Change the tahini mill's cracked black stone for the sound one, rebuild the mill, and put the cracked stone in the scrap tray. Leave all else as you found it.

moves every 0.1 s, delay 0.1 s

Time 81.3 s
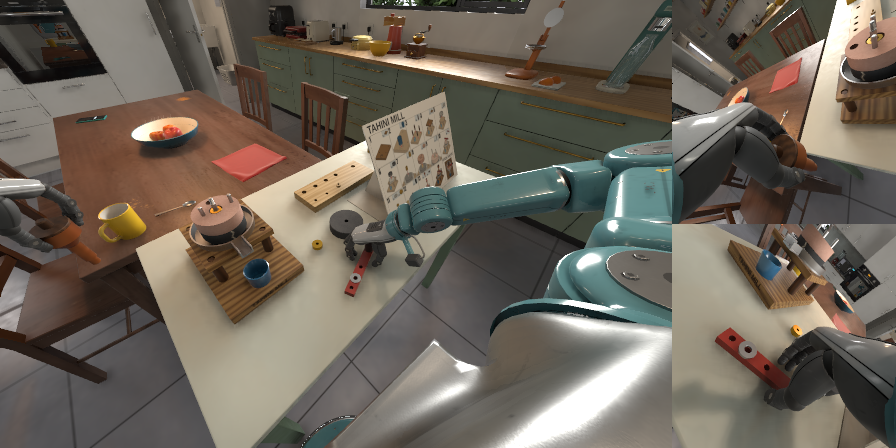C545 R515616333499600500409499541043t515518624i521576626m504576625e605542310 L372575316500600500503500400046t514486624i521426625m503425624e383546224

R495449499500502500500t500499500i500501500m500502500
R485448498501506500500t500493500i500507500m500507500
R474452496501511500500t500487500i500513500m500513500
R466455495501514500500t500483500i500517500m500516500e470496532
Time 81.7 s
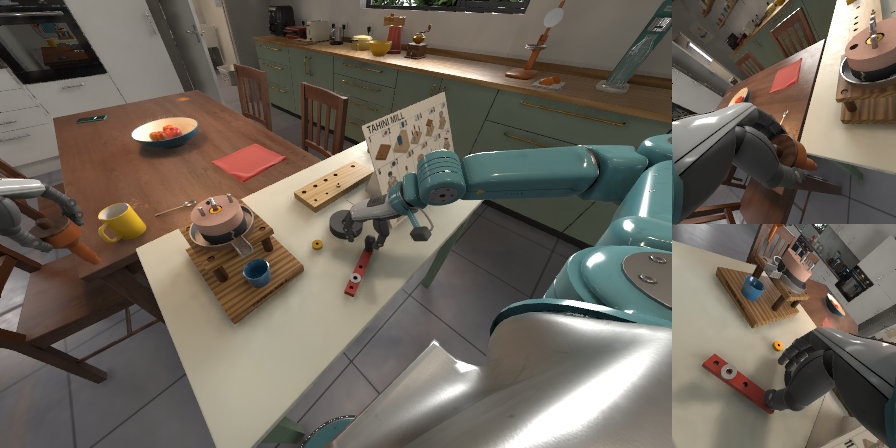C545 R510595332499600501412499547050t515514624i521580626m504580626e603540312 L372575316500600500503500400046t514486624i521426625m503425624e383546224

R462457495501516500500t500482500i500518500m500518500e459490538
R461458495501516501500t500482499i500517499m500518500e450484537
R460459495501516501500t500482496i500516495m500518497
R460459495501516501500t500483493i500516492m500518493
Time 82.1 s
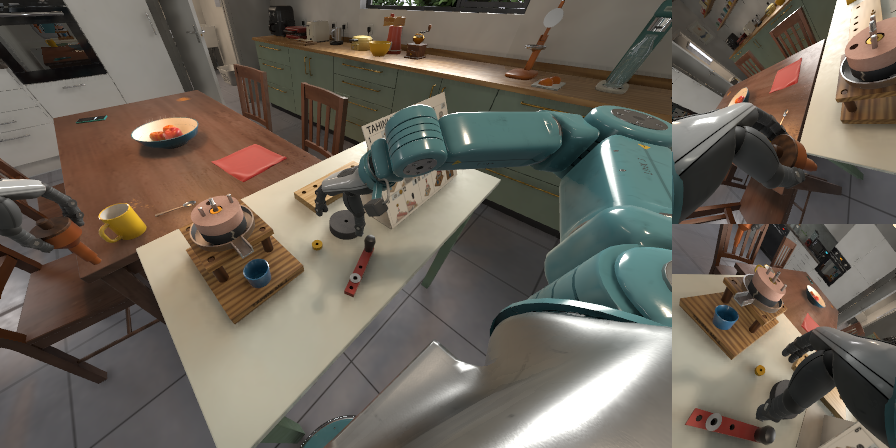C545 R492575330499600503426497568096t515490623i521604625m504604625e583535328 L371575316500600500503500400046t514486624i521426625m503425624e383546224

R461459495501517500500t500484492i500516491m500516491
R461458494501517500500t497489493
R460458494501516500500t499494496e438467507
R460458494502516500500t501498498e441464498
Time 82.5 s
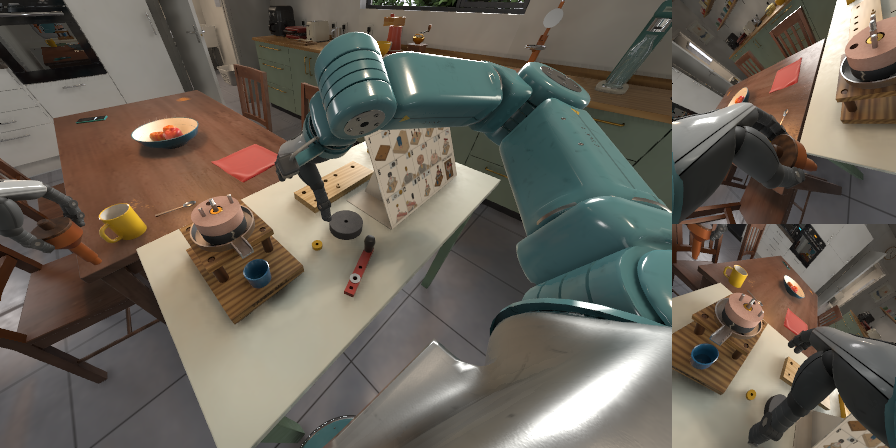C545 R476557328499600504445496583096t513474615i521619616m504620617e556523334 L371575316500600500503500400046t514486624i521426625m503425624e383546224

R461459494502516501500t502499499e447458489
R460459494501516501500e452451479
R460459496501516501500e455448470 Lt503472494
R457465504502517500500e456456466
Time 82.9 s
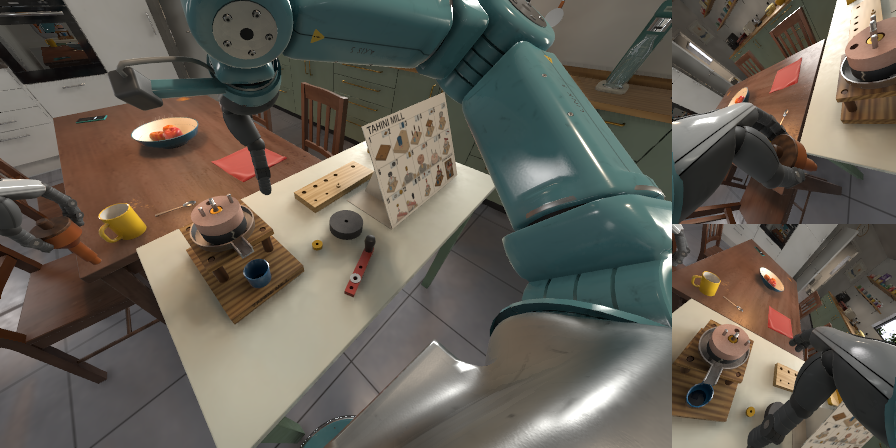C545 R459540326500600506467495594096t515474614i521620616m504620616e535503326 L371575316500600500503500400046t514486624i521426625m503425624e383546224

R454471513502518501500e452469465
R454483523502518501500
R456495532502518501500
R463514531502518501500
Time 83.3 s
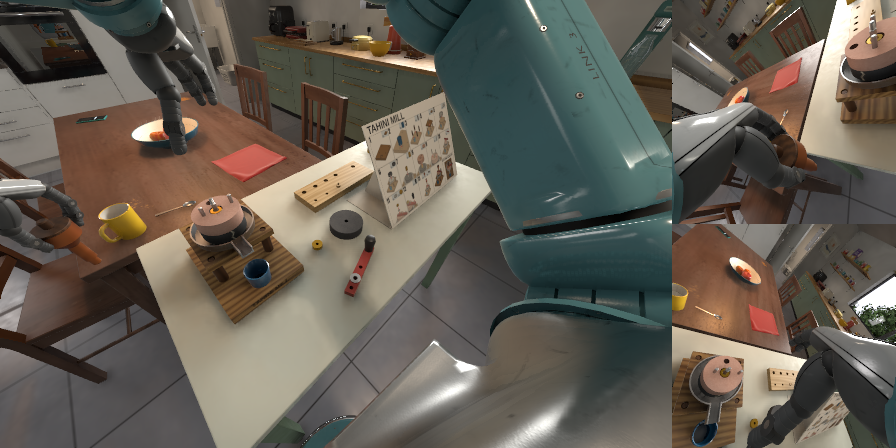C545 R440531334502600508493493599096t515474614i521620616m504620616e513497313 L371575316500600500503500400046t515486624i521426625m503425624e383546224

R472531525502519501500
R483546516502518501500e468536498
R493555508502517501500e478539506
R498559503502516501500e484537507
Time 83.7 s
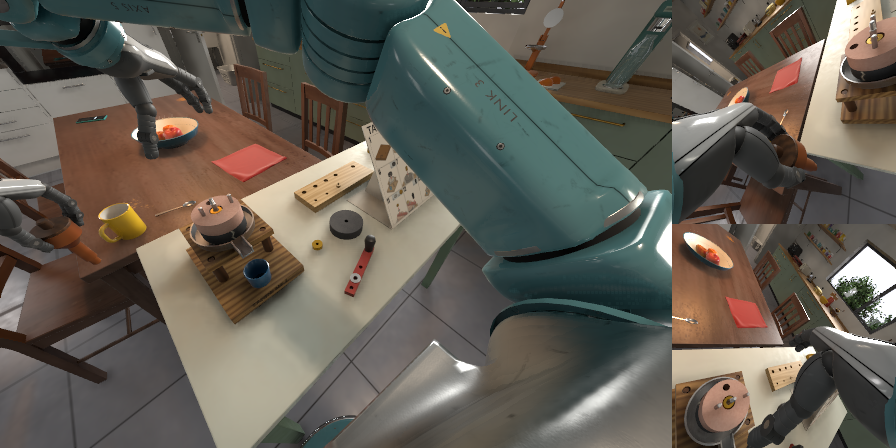C545 R432548341503600509520491598096t515474614i521620616m504620616e498510310 L372575316500600500503500400046t515486624i521426625m503425624e383546224

R500557500502516501500e485537504
R500549499501514500500e488535501
R500538500501510500500
R500522501501506500500
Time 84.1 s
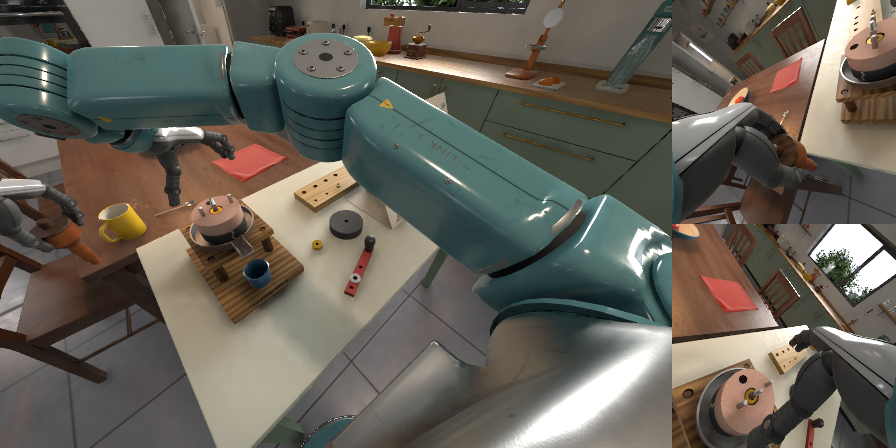C545 R432567341504599510538489592096t515474614i521620616m504620616e493524311 L371575316500600500503500400046t515486624i521426625m503425624e383546224

R500508500
hold
hold
hold
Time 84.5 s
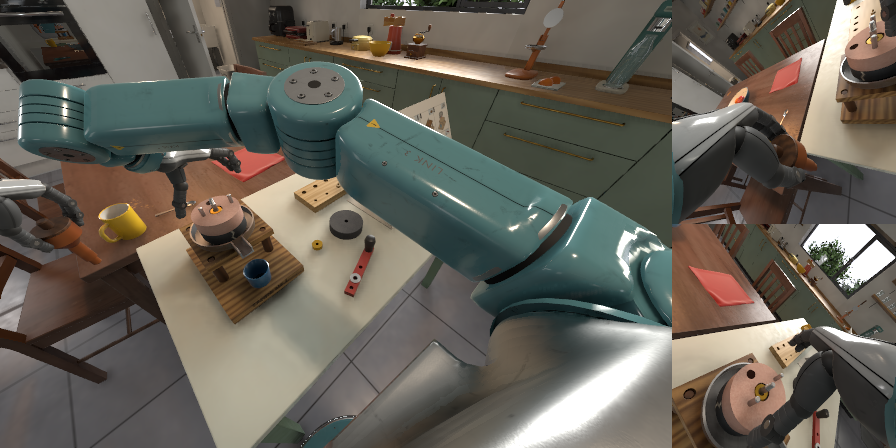C545 R432571341505599511541488591096t515474614i521620616m504620616e492525310 L371575316500600500503500400046t515486624i521426625m503425624e383546224

R500508500
R500517501499500500500
R500522501
R500521501
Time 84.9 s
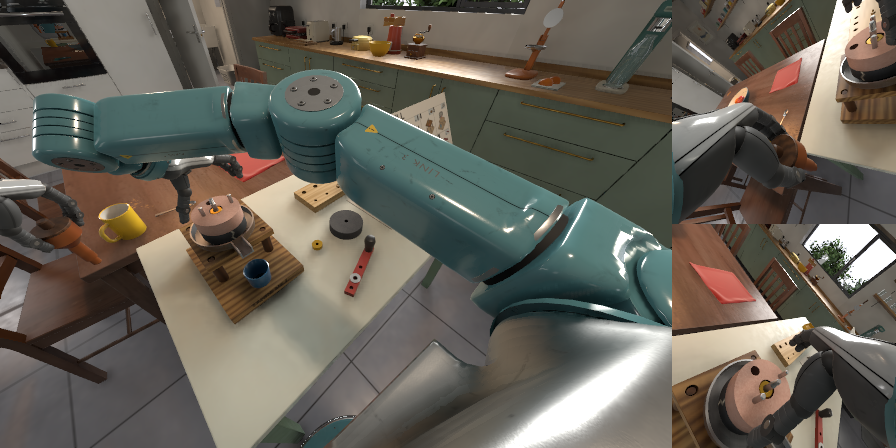C545 R432578341505599510541489591096t515474614i521620616m504620616e492528311 L371575316500600500503500400046t515486624i521426625m503425624e383546224

R500519500e499516503
R500516500e501516503
R500510500
hold
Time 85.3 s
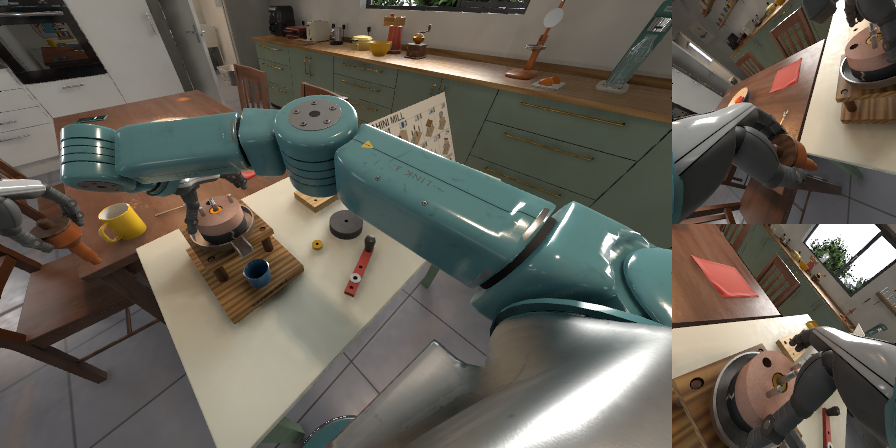C545 R432583341505599510541489591096t515474614i521620616m504620616e492533312 L372575316500600500503500400046t515486624i521426625m503425624e383546224

hold
Rt500502502i500496503m500497502
Rt500508505i500490506m500492506
Rt500512507i500486508m500488507
Rt500510506i500487507m500488507
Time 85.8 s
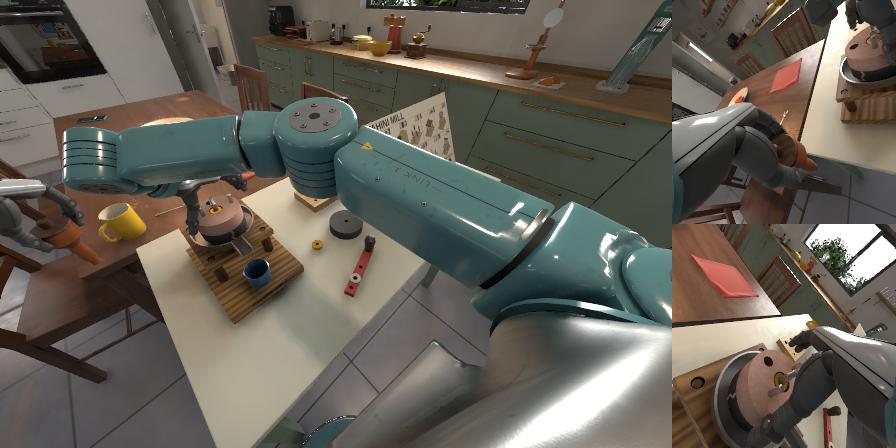C545 R432583341505599510541489591096t515478618i521612621m504614621e492533312 L371575316500600500503500400046t515486624i521426625m503425624e383546224

Rt500498499i500488505m500488504
Rt501494496i500489502m500489502 Lt503472494m501510498
Ri500491501m500489501
Ri500489500m500488500
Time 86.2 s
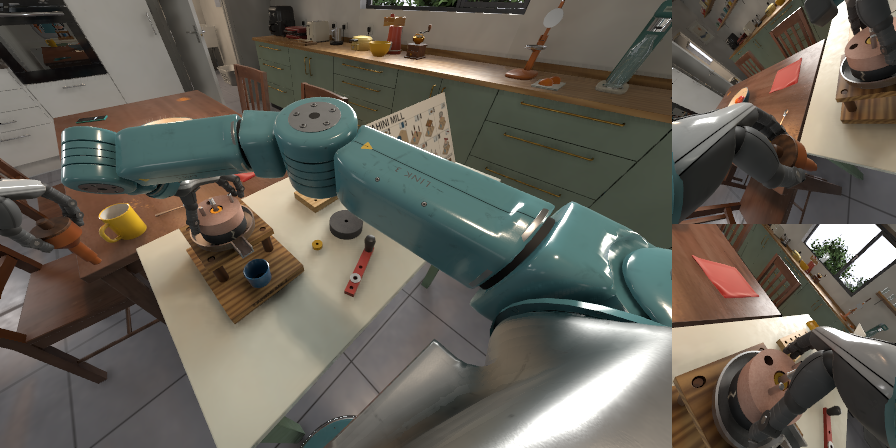C545 R432583341505599510541489591096t516475616i521597626m504599625e492533312 L371575316500600500503500400046t515486624i521426625m504425625e383546224

Ri500489500m500488500
Rt500498499i500489500m500488500
Rt500496497i500501500m500497500
Rt500510504i500494500m500498499
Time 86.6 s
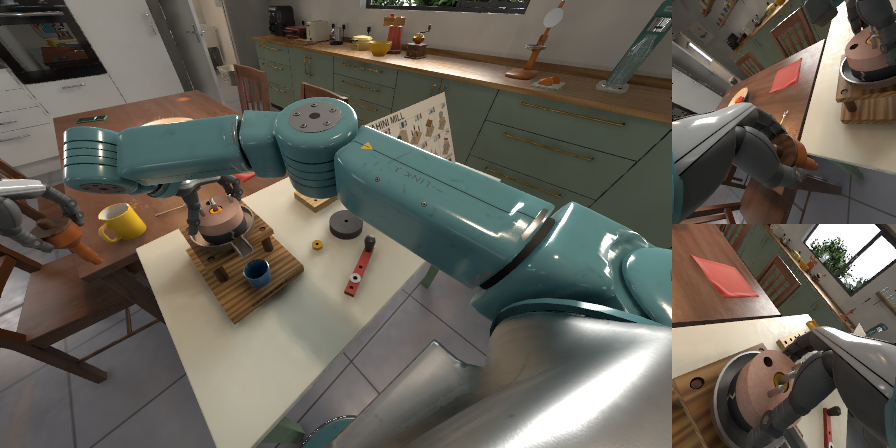C545 R432583342505599510541489591096t516472614i521589626m504589626e492533312 L371575316500600500503500400046t515486624i521426625m504425625e383546224

Rt500525510i500484500m500494499
Rt501534512i499474498m501488499
Rt501531509m501486498
Rt501533506i499464493m501476496
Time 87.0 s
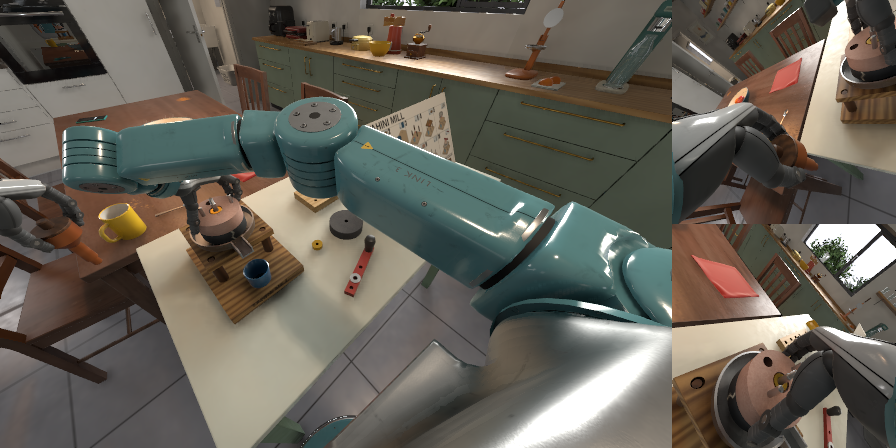C545 R432583341504599509541490591094t516481620i521590626m504591626e492533312 L371575316500600500503500400046t515486624i521426625m504425625e383546225

Rt500537504
Rt499536504
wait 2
R500500500
R500498499t497533503
R500488499
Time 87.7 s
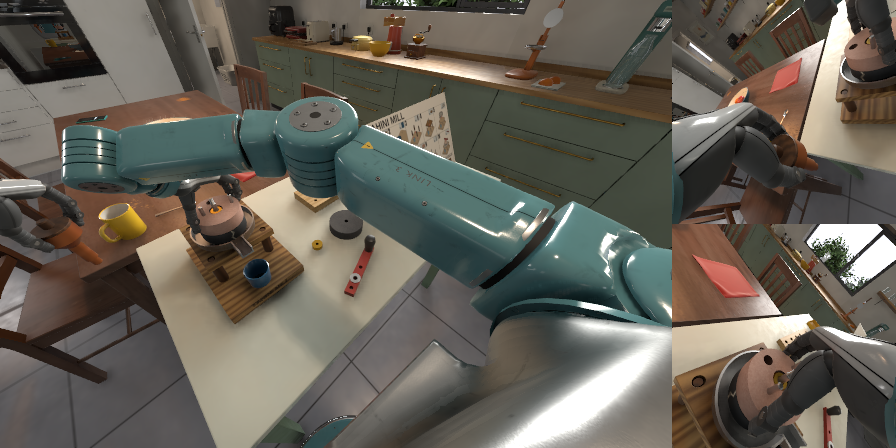C545 R432583341505599509541490591093t517483621i522591625m504591626e492533312 L371575316500600500503500400046t515486624i521426625m504425625e383546224

R500476499
R500467499
R500463499t496531503i499462494m501474495
R500463500
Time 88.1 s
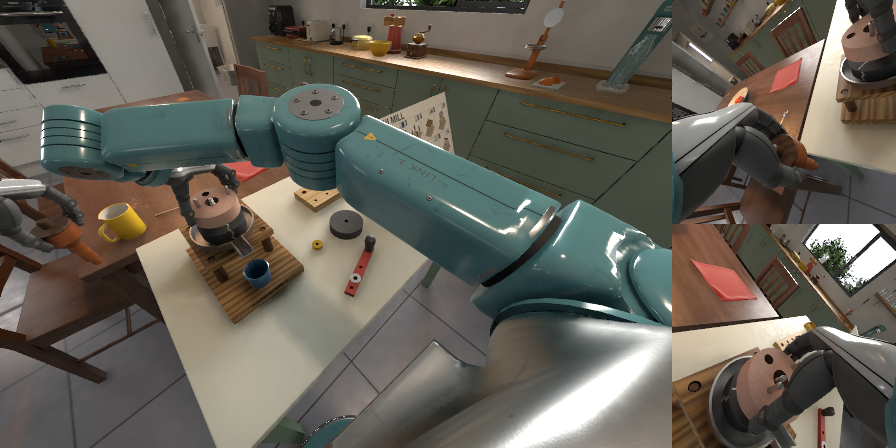C545 R432574341505599510541489591093t518484621i522592625m504592626e492527311 L372575316500600500503500400046t515486624i521426625m504425625e383546224

R501464500
R502464498t495530503i498460493
R506464494
R518475482e517477509
